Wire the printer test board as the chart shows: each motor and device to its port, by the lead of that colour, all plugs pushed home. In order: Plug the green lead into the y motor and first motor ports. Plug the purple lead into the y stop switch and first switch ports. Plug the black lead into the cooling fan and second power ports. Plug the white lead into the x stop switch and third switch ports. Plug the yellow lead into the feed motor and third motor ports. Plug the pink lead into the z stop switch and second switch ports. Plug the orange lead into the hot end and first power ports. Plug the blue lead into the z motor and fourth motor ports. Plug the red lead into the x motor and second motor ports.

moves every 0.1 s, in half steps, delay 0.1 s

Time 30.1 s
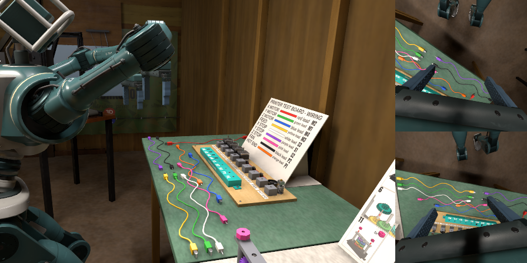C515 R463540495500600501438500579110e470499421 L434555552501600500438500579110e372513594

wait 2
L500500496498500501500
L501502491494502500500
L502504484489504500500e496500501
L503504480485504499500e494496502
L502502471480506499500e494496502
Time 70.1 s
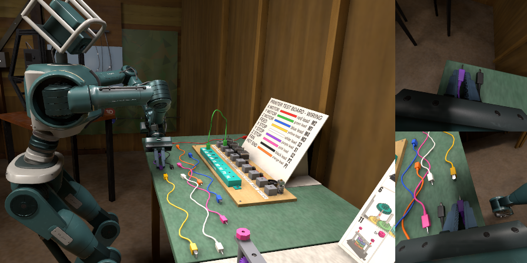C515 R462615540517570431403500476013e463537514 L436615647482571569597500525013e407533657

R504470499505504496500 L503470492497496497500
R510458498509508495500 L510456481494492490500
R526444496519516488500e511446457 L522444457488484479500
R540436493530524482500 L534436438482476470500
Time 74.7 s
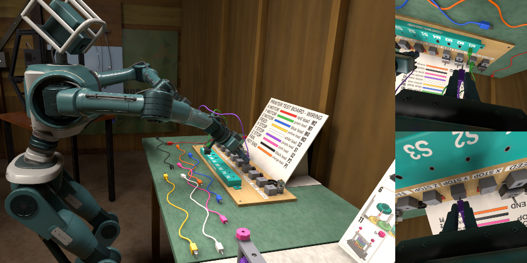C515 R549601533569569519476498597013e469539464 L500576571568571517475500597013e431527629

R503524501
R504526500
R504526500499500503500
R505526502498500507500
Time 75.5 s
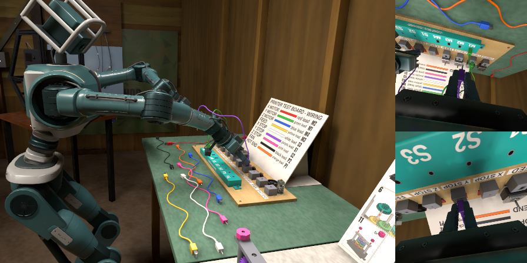C515 R549603533567572518476498597013e469540466 L499576571568571517475500597013e431527629

R497500499502500493500e500494494
R497498499502500493500
hold
hold
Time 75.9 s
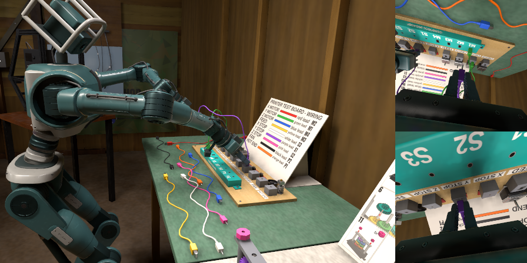C515 R549603533569569519475498597013e469539465 L500576571568571517475500597013e431526629

hold
R498498501500500500513
hold
hold
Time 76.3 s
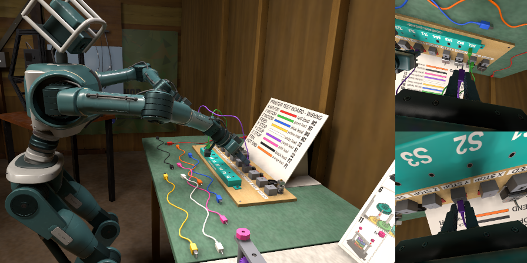C515 R549603533570569519475498597021e469539465 L500576571568571517475500597013e431526629

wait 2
R499500498
R497496499
R488484496
R479470495
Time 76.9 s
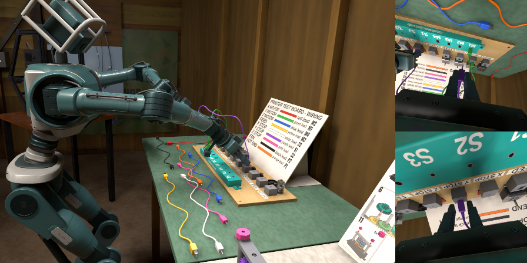C515 R548603532570569519476499597026e469539464 L500576571568571517475500597013e431526629

R471448492
R468428489 L500500496
R465416475e480450454 L507500478
R464416458e471446442 L514500454
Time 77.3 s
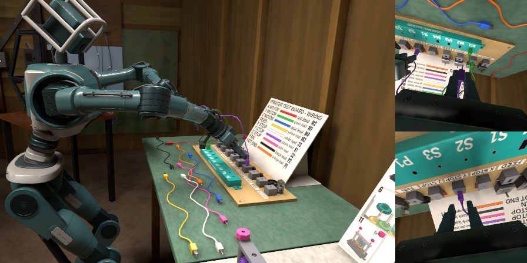C515 R543593531570569519475498597026e467534458 L500576571568571517475500597013e431526629

R461424432e460460425 L524508424e534504427
R456434410499500503500e449474408 L534518399e537508402
R453448396e438488402 L537534391499500498500
R451460390499500503500e428496401 L539546401
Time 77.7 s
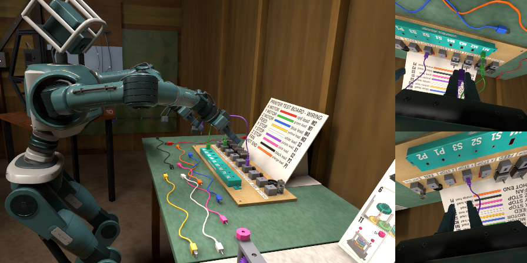C515 R534576518570569519475499597026e459525443 L505578557568571518475500597013e437527615

R451472390e421506406 L546552431
R453480394499500503500 L552550458499502498500
R463488416 L555546487
R472494440 L551542504
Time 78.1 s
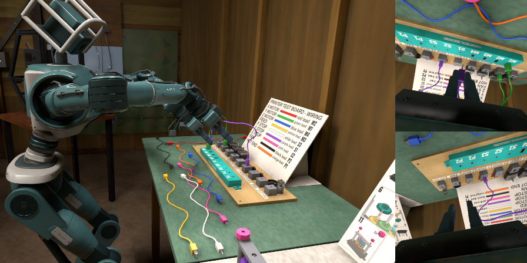C515 R525569495569570518475499597026e444526424 L514588541568571518475500597013e442535597

R486498469 L540532510
R495500487 L524522508
L510510505
hold
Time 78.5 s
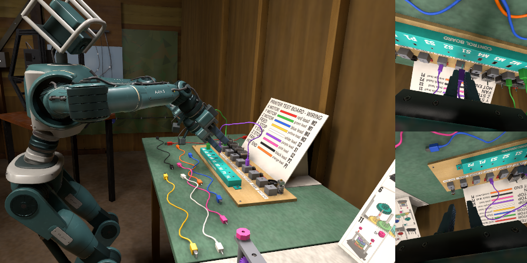C515 R521568487569570518475500597026e437529418 L522594542569571517475501597013e442541592

hold
hold
hold
L500508500
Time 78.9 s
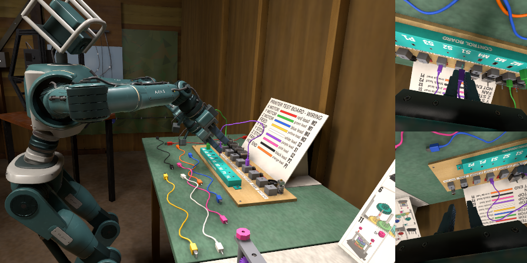C515 R521568487569570518475500597026e437529418 L523595542569570517476501597013e442541593

L500516500
L497522499
L497522499
L497522499
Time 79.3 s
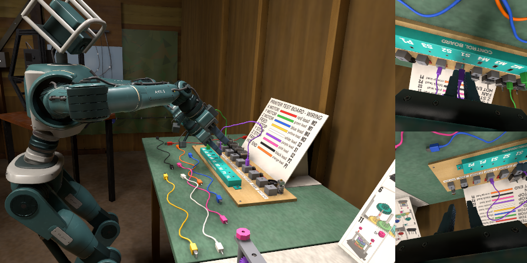C515 R521568487569570518475500597026e437529418 L523597542569570517476501597013e442543592

L500518500
L500512500
L500508500
L500508500
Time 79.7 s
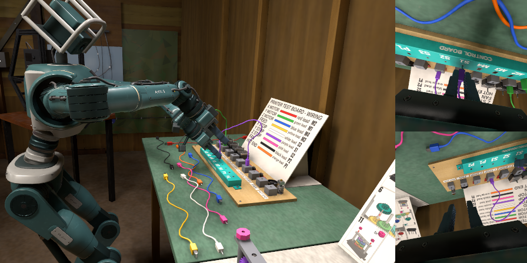C515 R521568487569570518475500597026e437529418 L522601542569570517476501597013e442545592

hold
hold
L500514500500500500500
L503524501
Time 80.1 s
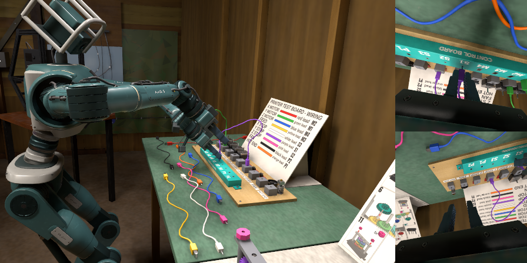C515 R521568487569570518475500597026e437529418 L522601542569570517476501597013e442545592

L504526500
L505524502497500503500e502508493
L505524502497500508500e499502496
L505518502497500508500
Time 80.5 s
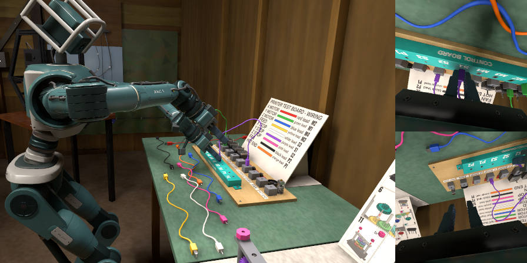C515 R521568487569570518475500597026e437529418 L523604542569570517475501597013e442546591

L505516502497500510500
hold
L503508501501502502500
L498500501500502494500
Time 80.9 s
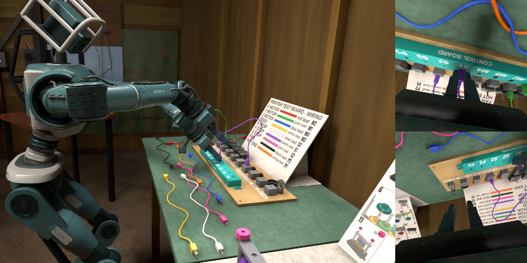C515 R521568487569570518475500597026e437529418 L523604542567572517475501597013e442546590

L497498499500500494500
hold
hold
hold
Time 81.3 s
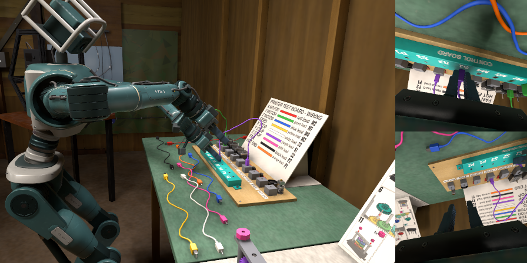C515 R521568487569570518475500597026e437529418 L523604542569570517475501597013e442546591

L500498500500500500513
hold
hold
hold
L498500501
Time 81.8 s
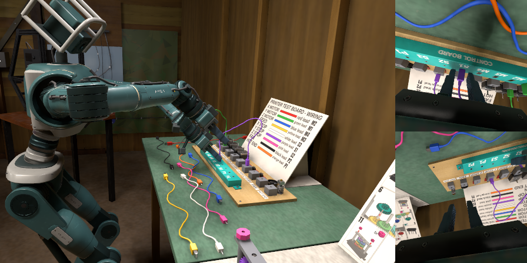C515 R521568487569570518475500597026e437529418 L522603542569570517475501597026e442545591

L497498499
L496492500
L484478498
L470462494
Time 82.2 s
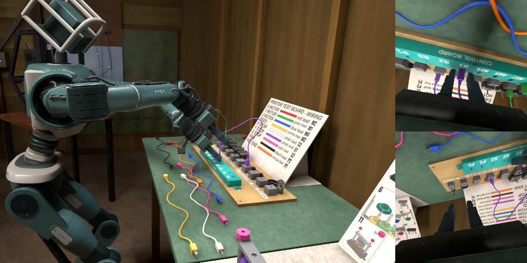C515 R521568487569570518475500597026e437529418 L522603542569570517475501597026e442545592

L454444492503502503500
R499500503498500501518 L444434500505506507518e499446530
R492504512493496505500 L434444523510514515500
R480508525487488510500 L428462553517522528500
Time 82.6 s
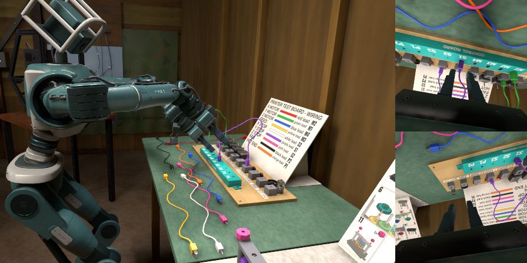C515 R521569487569571518475500597026e437529418 L513592541568571516477499597029e442537597

R461516549472476517500 L423484583524530540500
R443524569460466524500 L420502604529538547500
R433530582451460530500e564450572 L420510615530540550500e466472595
R427534582446458532500e567446590 L421512616530540550500e465474587
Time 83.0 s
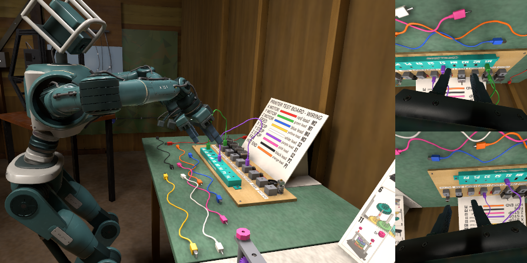C515 R513572496558581513460514590044e444525424 L497588556552584516500481598044e438530614

R424538576444456532500e568452604 L421514616530538549500e462482575
R425542572445454534500e564464615 L421518618530536549500e461490571
R430544570446454534500e557474626 L425520621527536547500e461494565
R433546566446454534500 L427520621527536547500e458494559
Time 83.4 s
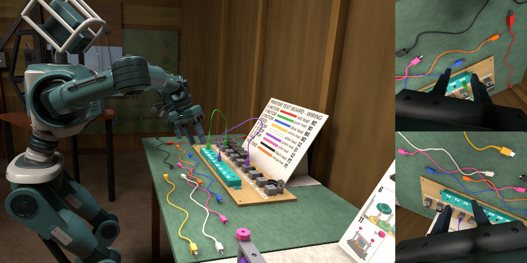C515 R498580512536593493429532563044e457515445 L481590580527593524535468588044e430525631

R438548562445456534500 L431522621528536545500
R441552564445456534500 L432522623528536545500
R447556563446456534500 L435524626526534546500
R452558564446456534500 L438526627526534546500e460500541
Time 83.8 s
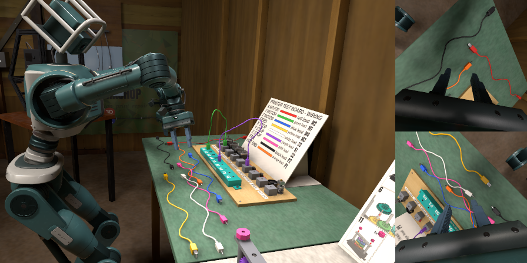C515 R484590526520591465407529523044e466515474 L466594605505593537566469568044e421525643

R460556563448456531500 L441528626527536543500
R467552560453460527500 L447528623527536543500
R475542546464468523500 L451528622527534541500
R484528532476480516500 L456526614523530538500
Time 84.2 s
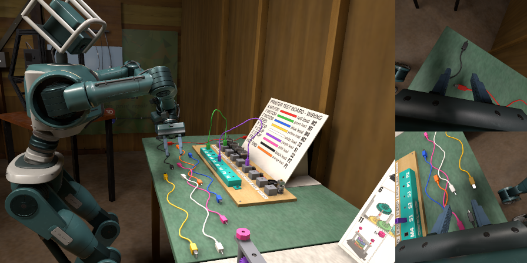C515 R475602539516577438402509485044e466527505 L454600630489583555588483544044e413526651

R495512515490490506500 L467520588519524531500e479500517
R500504504 L479514557514516520500
L492506529508508510500
hold
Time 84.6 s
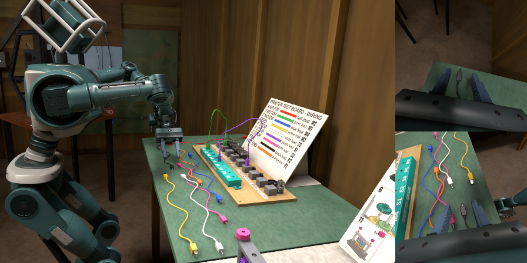C515 R473605543517571431403500475044e463532514 L447604649482571568596499527044e408527655

hold
hold
R500502500500500500478 L502510499500500500478
R500506500 L502522499
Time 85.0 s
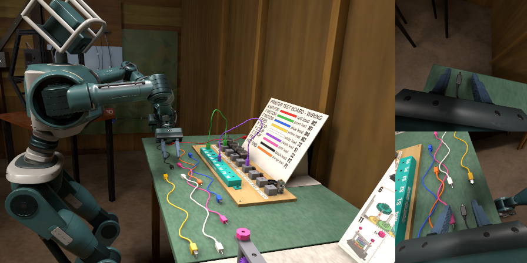C515 R473606543517571432403500475044e463532514 L446605650482570569597500526044e408527655

R501510502 L503534501499500498500
R499512503 L503540501
R498514501 L500536500
R500514500 L501526497
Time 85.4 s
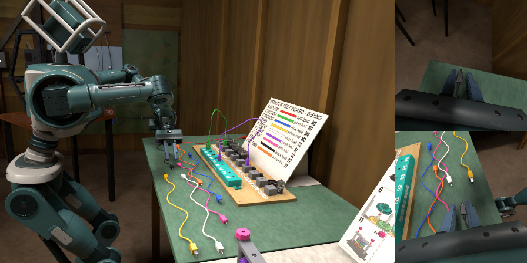C515 R473608543517571431403500475022e463533514 L447612650482571568597500526022e410531654

R500520500e497510510 L501518497
R501528502e495510510 L500512500
R500528500e497516510
R500524500
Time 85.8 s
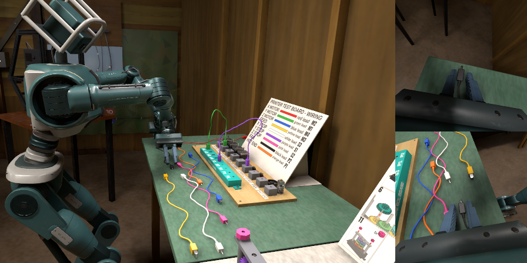C515 R473612543517571431403500475022e463536516 L447615650482570569597499526022e411533653

R500518500
R501510502
R501506502
hold
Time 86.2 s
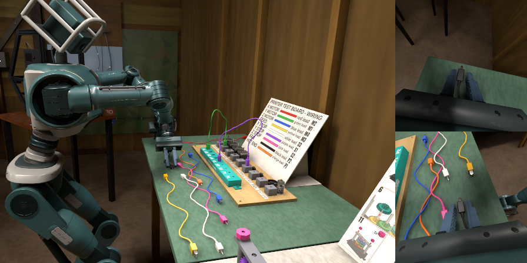C515 R473615543517570431403500475021e462538516 L447615650482570569597499526022e411533653

hold
R500504500500500500478 L500504500498500501478
L498502501
hold
L498502501
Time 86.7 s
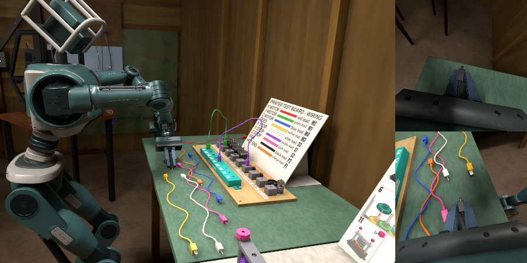C515 R473615543518570431403500475013e462538517 L447615650482571568597499525013e411533653

R500504500
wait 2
R500496500 L498494501
R500486500503500501500 L500484500
R501466502507504497500 L504466494498496494500
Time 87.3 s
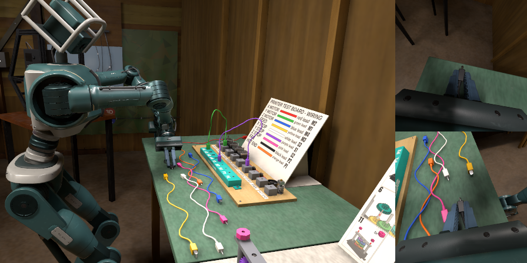C515 R473615543518570431403500475013e462538517 L447614650482571568597500526013e411533654

R501450504514510492500 L508450482493490488500
R504434509526522484500 L517434466485478473500
R506424517538532477500e510432449 L527426449477468462500e471464513
R511418522547540473500e509428439 L538420436470460451500e473462508
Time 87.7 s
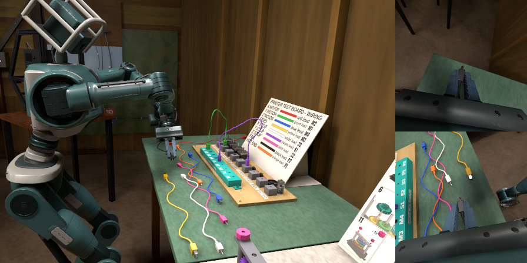C515 R474603545517578440402511486013e464530511 L449603645485578561593489536013e407528656

R515420527552544469500e506436431 L544420430469456448500
R522428528556546468500e502444433 L550428429468454446500
R526440529556546468500 L557440431466454446500
R532452528556546468500 L560454434466454445500
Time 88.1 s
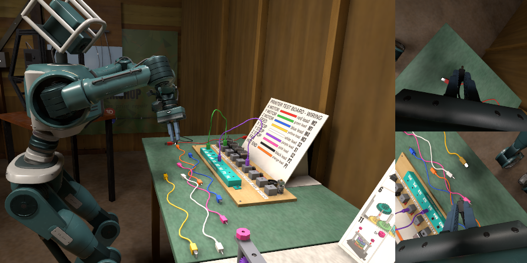C515 R477587550521592467408530525013e465517498 L459587631502592540568469567013e402522657

R537462529555546466500 L564462437466454445500
R540470525554544466500 L566470442468456444500
R543474522556544468500 L567474446468454444500
R547476516556544468500 L569476450468454444500
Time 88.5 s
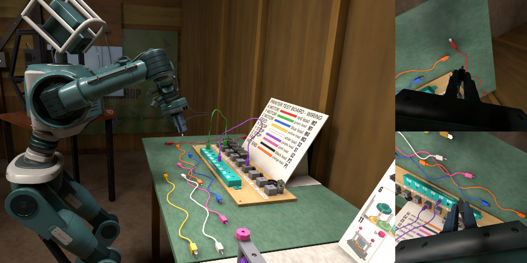C515 R485579556537593495431531565013e465511486 L472579618530593523528469591013e402522657

R547478512556544468500 L566478455468456444500
R547480505554544466500e499500470 L562482461468458446500e513512495
R544484502549540470500e501504476 L554484468470460450500e515512494
R532488500536530477500e503508486 L541488478477470462500
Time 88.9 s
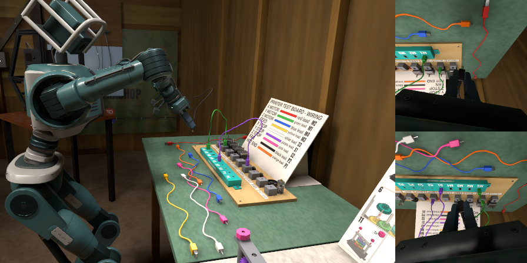C515 R495575558559579514461512591013e465511478 L486575609558579517489487598013e404524657

R521494498525522486500e503508490 L527492487484480474500
R512496498514512492500 L513498495
L504500499499496496500
hold
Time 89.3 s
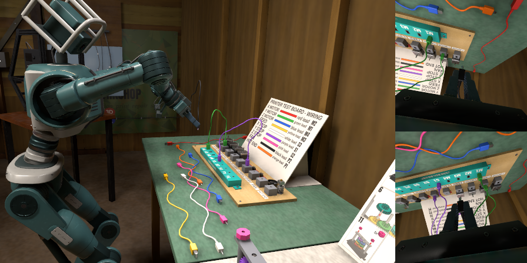C515 R499573558568571518475499597013e466513476 L490573607568571518475500597013e407527656

L498500501500500500500
hold
hold
hold
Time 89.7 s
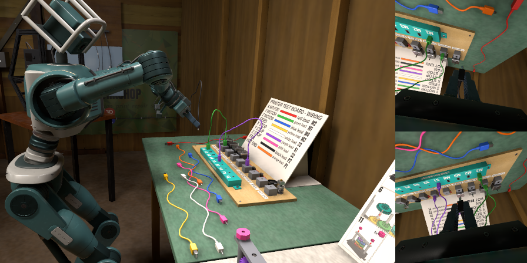C515 R499573558568571518474499597013e466513475 L490573607568571518475500597013e407527656

hold
hold
B500499500
B500496500
B500491500
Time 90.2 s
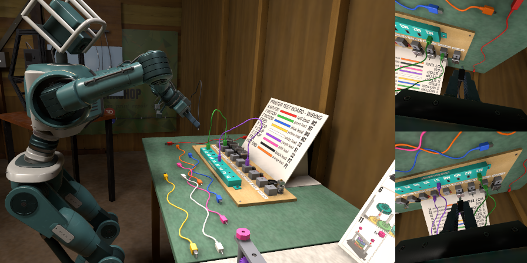C515 R499573558568571518474500597013e466513475 L490573607568571518475500597013e407527655

B500486500
B500481500
B500477500
B500473500
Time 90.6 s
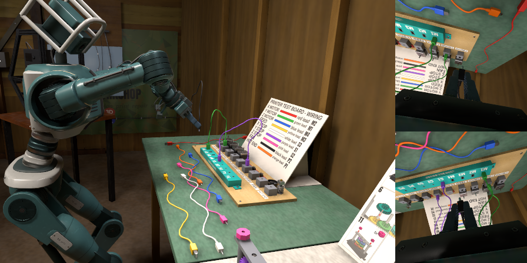C515 R500573553568571518474500597013e467513470 L492573602568571518475500597013e408527650

B500470500
B499468500
B499465500
B500464499
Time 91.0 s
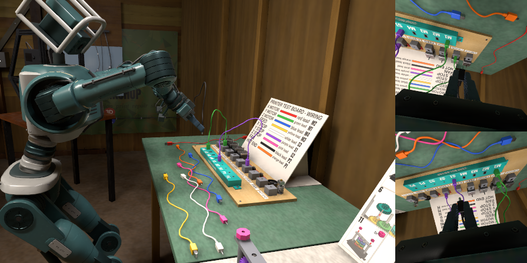C515 R503573541568571518474500597013e470513459 L495573590568571518475500597013e411527639

B500462499
B500461500
B500460500
B500461500
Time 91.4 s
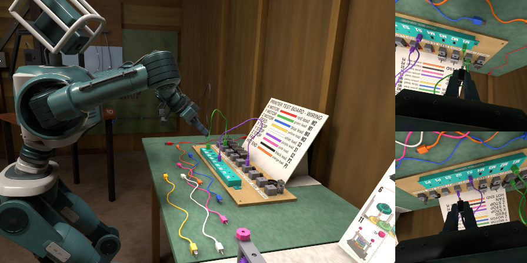C515 R507573525568571518475500597013e474513443 L499573575568571518475500597013e415527623

L502500499 B499462500
B499463500
B500465500
L500500500 B500468500
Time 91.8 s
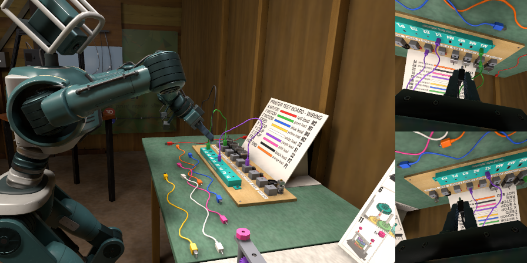C515 R511573510568571518475500597013e478513427 L502573559568571518475500597013e419527608

B500471500
B500474500
B500478500
B500482500
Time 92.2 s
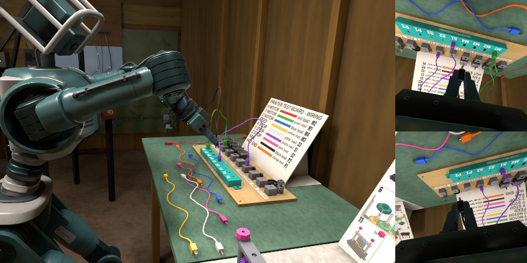C515 R514573498568571518475499597013e481513415 L506573547568571518475500597013e422527595

B500486500
B500490500
hold
hold
